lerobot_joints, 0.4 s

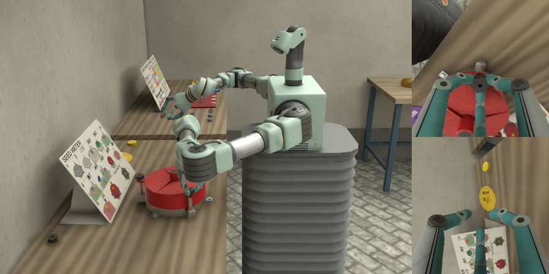R joints 81 66 -80 130 65 -100 -39, 557 -355 235, 79 -21 -58, -35 61 -71, 38, tips 0 -27 147, 23 14 146, -23 13 146. L joints 84 40 -87 124 122 -112 15, 404 157 115, 0 0 -100, 25 97 0, 25, tips 0 20 145, 18 -11 145, -17 -10 146. Torso joints 376. Base. Camera 255 1487 844, 6 -93 -37, -100 -5 -3
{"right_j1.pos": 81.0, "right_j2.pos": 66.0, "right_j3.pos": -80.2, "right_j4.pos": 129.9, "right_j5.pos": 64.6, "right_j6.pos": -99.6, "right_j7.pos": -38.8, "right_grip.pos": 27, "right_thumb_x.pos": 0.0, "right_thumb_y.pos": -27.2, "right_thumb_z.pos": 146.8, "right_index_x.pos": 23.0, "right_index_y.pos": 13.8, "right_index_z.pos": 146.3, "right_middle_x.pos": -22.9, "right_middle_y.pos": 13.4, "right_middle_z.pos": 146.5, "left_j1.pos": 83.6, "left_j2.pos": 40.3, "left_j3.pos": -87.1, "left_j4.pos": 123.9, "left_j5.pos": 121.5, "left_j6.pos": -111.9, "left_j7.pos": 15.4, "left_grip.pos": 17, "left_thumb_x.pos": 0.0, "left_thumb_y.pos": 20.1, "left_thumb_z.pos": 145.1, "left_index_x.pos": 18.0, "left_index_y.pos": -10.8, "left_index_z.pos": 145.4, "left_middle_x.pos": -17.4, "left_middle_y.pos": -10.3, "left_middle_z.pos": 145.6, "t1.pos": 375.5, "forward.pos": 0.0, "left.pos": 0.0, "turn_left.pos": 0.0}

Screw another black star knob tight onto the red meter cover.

{"right_j1.pos": 81.1, "right_j2.pos": 66.0, "right_j3.pos": -80.1, "right_j4.pos": 130.0, "right_j5.pos": 64.8, "right_j6.pos": -99.8, "right_j7.pos": -38.7, "right_grip.pos": 26, "right_thumb_x.pos": 0.0, "right_thumb_y.pos": -26.8, "right_thumb_z.pos": 146.0, "right_index_x.pos": 23.0, "right_index_y.pos": 14.0, "right_index_z.pos": 146.2, "right_middle_x.pos": -22.9, "right_middle_y.pos": 13.3, "right_middle_z.pos": 146.3, "left_j1.pos": 76.8, "left_j2.pos": 39.6, "left_j3.pos": -77.5, "left_j4.pos": 124.0, "left_j5.pos": 126.0, "left_j6.pos": -122.8, "left_j7.pos": -37.9, "left_grip.pos": 7, "left_thumb_x.pos": 0.0, "left_thumb_y.pos": -5.1, "left_thumb_z.pos": 130.3, "left_index_x.pos": -13.9, "left_index_y.pos": 8.3, "left_index_z.pos": 121.4, "left_middle_x.pos": 14.8, "left_middle_y.pos": 8.6, "left_middle_z.pos": 120.6, "t1.pos": 374.9, "forward.pos": 0.0, "left.pos": -0.1, "turn_left.pos": 0.0}
